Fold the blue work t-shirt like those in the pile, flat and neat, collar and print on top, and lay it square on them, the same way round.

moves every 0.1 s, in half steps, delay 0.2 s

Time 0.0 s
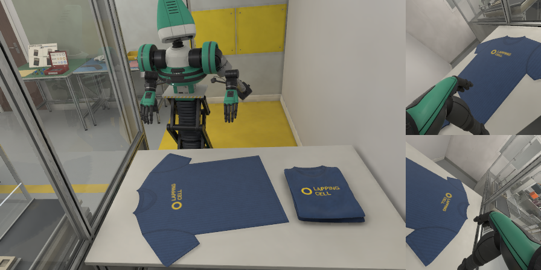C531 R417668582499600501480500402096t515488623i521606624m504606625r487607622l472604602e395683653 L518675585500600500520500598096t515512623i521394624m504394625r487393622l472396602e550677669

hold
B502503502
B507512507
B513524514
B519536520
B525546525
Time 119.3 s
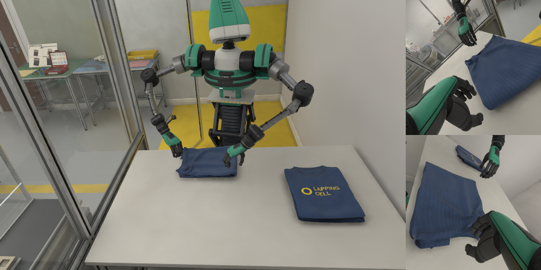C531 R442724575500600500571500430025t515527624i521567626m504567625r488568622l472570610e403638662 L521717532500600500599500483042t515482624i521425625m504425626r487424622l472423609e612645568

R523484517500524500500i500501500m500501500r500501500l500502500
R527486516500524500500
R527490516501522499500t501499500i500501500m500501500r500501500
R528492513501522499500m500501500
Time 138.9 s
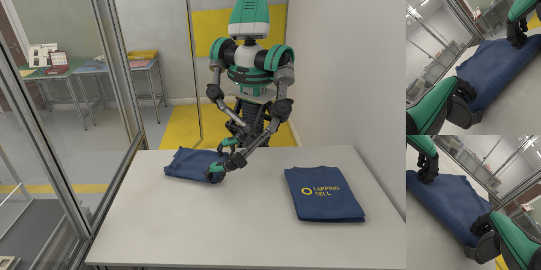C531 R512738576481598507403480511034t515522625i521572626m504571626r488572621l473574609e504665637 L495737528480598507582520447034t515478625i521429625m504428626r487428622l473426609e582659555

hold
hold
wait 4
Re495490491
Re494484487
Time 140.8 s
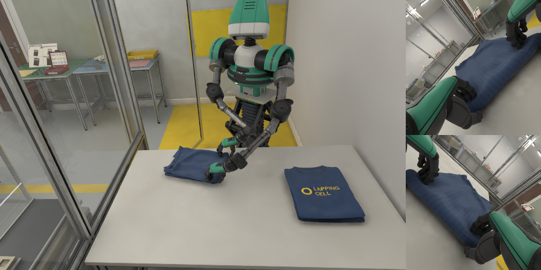C531 R512739576481598507403480511034t515522625i521571626m504572625r488572621l473574609e503663635 L495738528480598507582520447034t515478625i521429626m504428625r487428622l473426609e582660555

R500504500501500501500 L500502500
Rm500499500 L500504500
R500506503t500500499 L500504500i499500500
Li499500499
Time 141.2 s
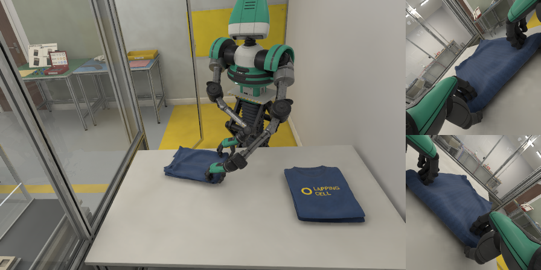C531 R512739575480598507403480511034t515523624i521571626m504572626r488572621l473574609e504661633 L495738528480598507582520447034t515478625i522429626m504428625r487428622l473426609e581660555

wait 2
Rm501500500 Lm500500501
Rt499499501 L500504500
Ri500498500m500498500r500498500l500498500 Lt500499500i500501500m500501500r500502500l500502500
Rt500502500i500497499r500495500l500495500 Lt500496499r500505500l500505500
Rt500511498i500492498m500496499r500493500l500493500 Lt501490498i500504499m500502499l500505500
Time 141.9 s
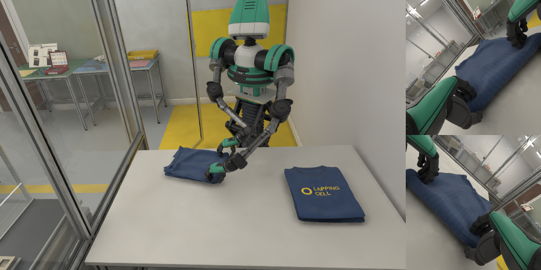C531 R512739576480598507403480511033t516523624i521571626m504571626r488572621l473574609e503661633 L495738528480598507582520447034t515477625i521429625m504428626r487428622l473426609e581660555

Rt501519495i499489497m500494498 Lt501485497i500507499m500503499
Rt501515496i499491498l500496500 Lt501488497m500503499r500502500
Rt500505499i500495499r500497500l500497500 Lt500493499m500503500r500502500l500502500
Rt499499501i500497500m500498500r500497500l500497500 Li500504499m500503500r500503500l500503500
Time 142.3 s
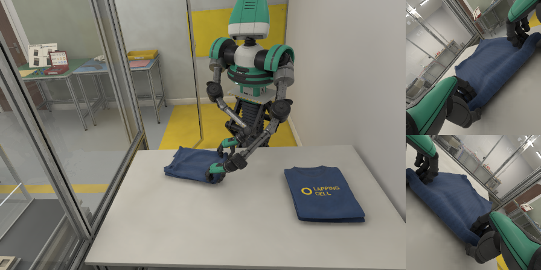C531 R512739576480598507403479511016t516535621i521564624m504567624r488565621l473567609e504661633 L495738528480598507582520447020t516466622i521432625m504431624r487433622l472431609e581660555

Rt499497501i500498500 Lt499500500r500503500
Rt500503500i500495500m500497500r500498500l500498500 Lt500496499i500505499m500503500r500503500l500502500
Rt500503500r500498500l500498500 Lt500497500l500502500
Rt500509498i500493499m500496500r500498500 Lt501492498i500507499m500504499
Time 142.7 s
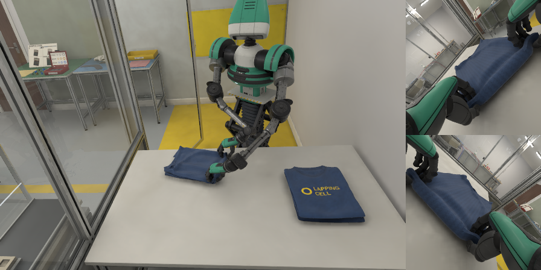C531 R512739576480598507403479511015t516534622i521563624m504565624r488562621l472563609e504661633 L495738528480598507582520447014t516463622i521435624m504434624r487436622l472434609e581660555

Ri500492498m500495499r500497500l500498500 Lt501489496i500508498m500505499r500502500l500502500
Rt500510497i500491498m500495499r500497500l500497500 Lt501486494i500511497m500506498l500502500
Rt500507498r500497500 Lt501489496m500505499r500503500l500502500
Rt501513495i499489496m500494498r500497500 Lt501488495i499510497m500505498
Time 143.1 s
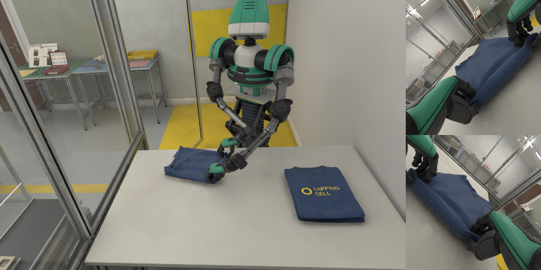C531 R512739576480598507403479511009t517538622i521561625m504562625r488559622l472561609e504661633 L495738528480598507582521447007t517458621i521437624m504437624r487438622l472437609e581660555

Rl500499500 Lt501487494i499511497l500501500
Rt501515494i499488496m501494498l500499500 Lt501486494m501505498l500501500
Rt501515494i500488496
Rt501515494i500487496m500494498r500498500l500499500 Lm500505499r500502500l500501500
Rt501516494l500499500 Lt501486494i500512497m500506499
Rm500493498r500497499l500498500 Ll500501500
Ri499486495r500497499 Lt501485494i500512496r501503499l500501500
Rt500517493m501493498r500497499 Lt501484494i500513496m500506498l500502500
Ri499485495l500499500
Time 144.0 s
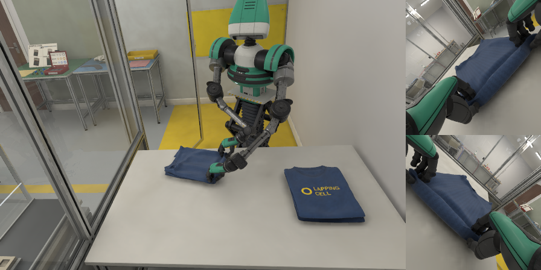C531 R512739576480598507403479511005t517540622i521560625m504559625r487556622l472556609e504661633 L495738528480598507582521447005t517458622i521439625m504439625r487441622l472440609e581660555

Rm500493497 Lt501483493m500507498
Rr500497500 Lr500503500l501501500
Rt501518493m500492497 Li499514495
Rl500499500 Lt501482492l500501500
Rr501497499 Lm501507497
Rt501519492i500484494
Rm501492497
R503502500 L501500499
R503494500r500497499 L501494499
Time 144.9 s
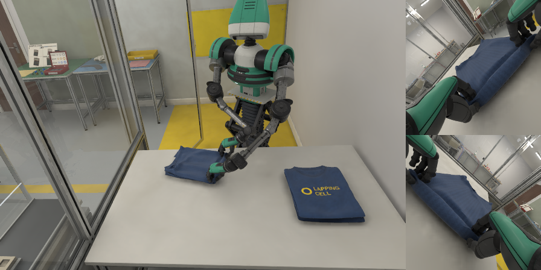C531 R512739576480598507403479511004t517540622i521560626m503559625r487555623l472555609e504661633 L495738528480598507582521447004t517458622i521439625m505439625r487442622l472442609e581660555

R503488500l501499500 L501488499r500502499
R501484499e491504505 L501484499m500507497
R501480499e493508507 L501480499
R503478500e493506507 L501476499e518486487
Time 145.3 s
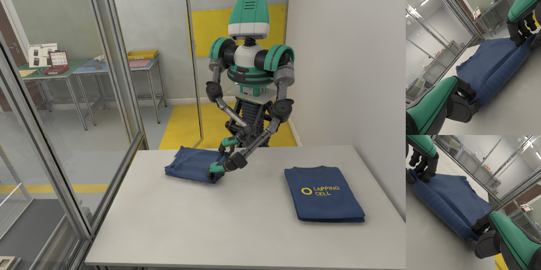C531 R512737575480598507403479510004t517540622i521559625m504558625r487554622l473554609e502661633 L495736528480598507582520447004t517458622i521439625m505440625r487443622l472442609e583659554

R503474500e493502504 L503472500501498501500
R501472499e493500504 L503472500
R501472499501498501500e493502504 L503472500
R503470500e493498501 L503470497
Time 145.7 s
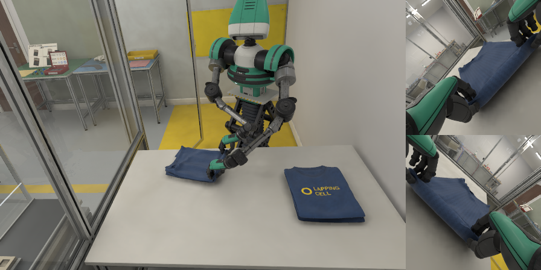C531 R512732575480598507403480511004t517540623i521559625m504558625r487554622l473554609e501662635 L495731528480598507582521447004t517458622i521439625m504440625r487443622l472442609e587657552

R503470500e486484491 L503468497
R501466499e481462479 L503464497501498501500
R503466500e482454476 L504466499
R504462499501498501500e484450476 L504462499
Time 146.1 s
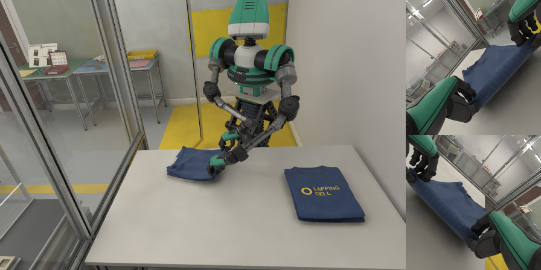C531 R513726575480598507403479510004t517540623i521559625m504558625r487554622l473554609e498659633 L496725528480598507583521448004t517458622i521439625m504440625r487443622l472442609e591654550

R506460500e486450478 L506462500
R504460502e487452479 L506460500500498503500
R501460501501498501500e488452484 L504458499
R501460501e490452485 L506458500501498501500
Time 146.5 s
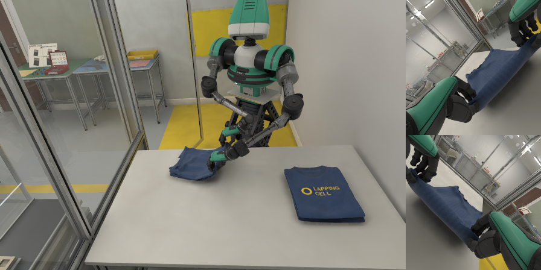C531 R514718575479597507403478509004t517540623i521559625m504558625r487554622l473554609e495649628 L497717528479597507583522449004t517458622i521439625m504440625r487443622l472442609e595651548

R501458501501498501500e491452487 L507458499501498501500
R501456501501498501500e492454488 L507458499501496501500
R501454501501496501500e491454490 L509454498
R503454503501496501500e492454491 L510454499500496500500
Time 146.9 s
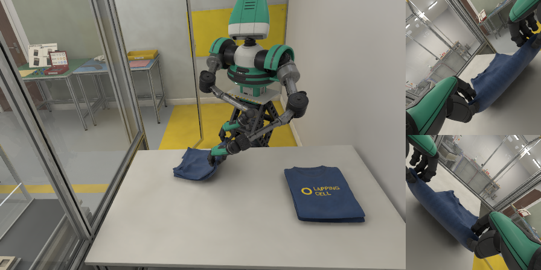C531 R514709575478597507403477507004t518540623i521559625m504558625r487554622l473554609e493639626 L498708527477597507584523450004t517458622i521439625m504440625r487443622l472442609e600648547

R501456501501496501500e493456493 L510454499501496501500
R501452501501494501500e495454494 L509452498501494501500
R501454501501494501500e492456497 L510452499501494501500
R500452503501494501500r500498499e495456497 L510452499500494503500
